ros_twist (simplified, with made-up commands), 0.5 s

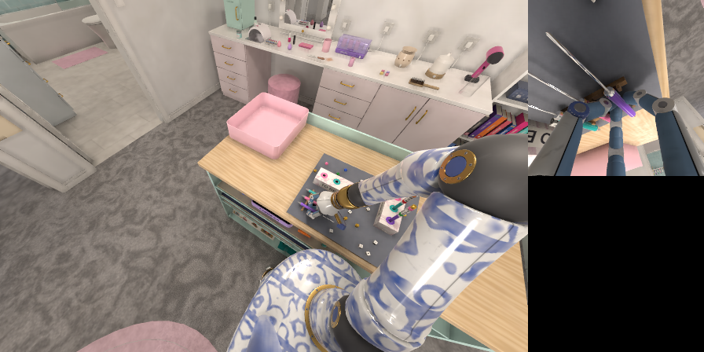R 364 189 29, 1 41 -91, -49 80 36, 6, tips 0 -6 145, 17 10 146, -7 4 146. Base. Camera 0 190 715, 47 31 -83, 55 -83 0

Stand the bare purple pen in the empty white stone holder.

twist: {linear: {x: 0.030, y: -0.016, z: 0.067}, angular: {x: -0.23, y: -0.17, z: 0.08}}
gripper: {position: 0.000}
thumb: {thumb_x: 0.000, thumb_y: 0.000, thumb_z: 0.000}
index: {index_x: 0.000, index_y: 0.000, index_z: 0.000}
middle: {middle_x: 0.000, middle_y: 0.000, middle_z: 0.000}
cmd_vel: {linear: {x: 0.000, y: 0.000}, angular: {z: 0.000}}
